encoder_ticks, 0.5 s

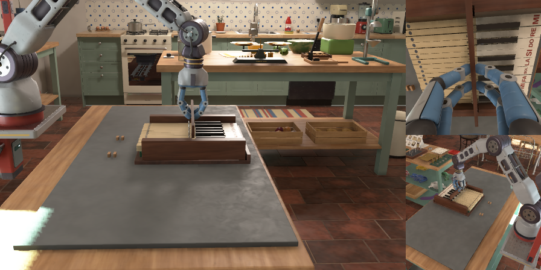R joints 14 39 88 4 55 -14, 880 -131 947, -2 7 -100, 100 -3 -2, 2, tips 19 -9 146, 18 9 146, -18 10 146, -18 -8 146. Torso joints 409. Base. Camera 866 -1403 1286, 4 95 -31, 100 -4 1
2204,2492,3052,2095,2673,1884,2,19,-9,146,18,9,146,-18,10,146,-18,-8,146,409,0,0,2048

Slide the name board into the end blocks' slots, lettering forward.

2207,2504,3049,2095,2663,1880,0,18,6,139,18,-13,135,-18,-12,135,-18,14,135,409,0,0,2048
